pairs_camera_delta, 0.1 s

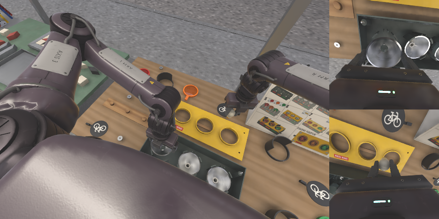R 310 16 668, 0 53 85, 100 8 -4, 30. L -10 147 611, 0 53 85, 88 40 -25, 99. Base. Camera 747, 0 -53 -85

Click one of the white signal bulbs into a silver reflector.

R: position x=+0 y=+0 z=+0 grip=-8 | L: position x=+1 y=+19 z=+29 rotation rx=+0.1 ry=+0.1 rz=-0.1 grip=-5 | base forward=+0 left=+0 turn_left=+0.0
